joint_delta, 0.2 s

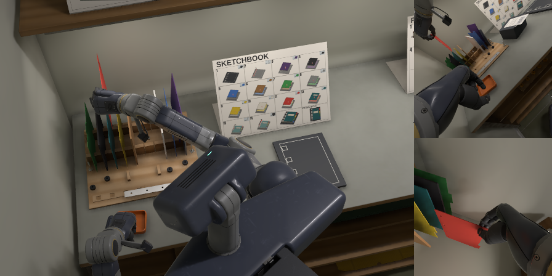R joints 23 64 -46 78 26 -52 -52, 739 -154 312, 82 -39 -41, 45 89 3, 0, tips 16 42 123, 21 53 123, 5 54 124, -10 40 66, -21 39 59. L joints 36 18 -55 127 33 -92 -11, 380 43 139, 8 -11 -99, -65 75 -14, 8, tips 15 -31 124, 15 -62 125, 6 -44 74, -10 -40 66, -22 -39 60. Torso joints 570. Base. Camera -309 316 1422, 48 -41 -77, -68 -73 -4

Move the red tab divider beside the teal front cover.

R499463491506449529519500t504519492i499488494m500494497r500500500l500500499 L500500500500500500500501t500500500i500499500m500500500r500500500l500500500 B500500500
